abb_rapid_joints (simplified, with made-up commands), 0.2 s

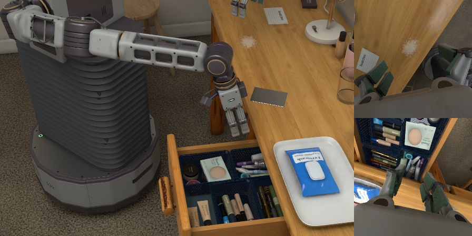R joints 105 10 -115 39 -63 72 160, 817 -117 215, 24 12 -96, -70 70 -9, 49. L joints 116 55 -99 92 -74 102 -142, 580 312 318, 0 0 -100, 0 -100 0, 112. Torso joints 110. Camera 1390 -1099 1232, -48 58 -66, 79 61 -3
T_ROB_R: MoveAbsJ [104.9,10.3,-115.3,39.4,-63.1,71.9,159.6], v10, fine, tool0;
T_ROB_R: g_MoveTo 49.5;
T_ROB_L: MoveAbsJ [116.4,54.8,-99.3,92.3,-74.4,101.6,-142.0], v10, fine, tool0;
T_ROB_L: g_MoveTo 112.0;
Set_torso [110.5];

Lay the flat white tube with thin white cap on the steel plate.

T_ROB_R: MoveAbsJ [105.4,10.2,-115.4,39.4,-62.8,72.2,159.6], v150, fine, tool0;
T_ROB_L: MoveAbsJ [116.7,54.6,-99.1,91.8,-74.2,102.1,-142.2], v150, fine, tool0;
Set_torso [83.3];
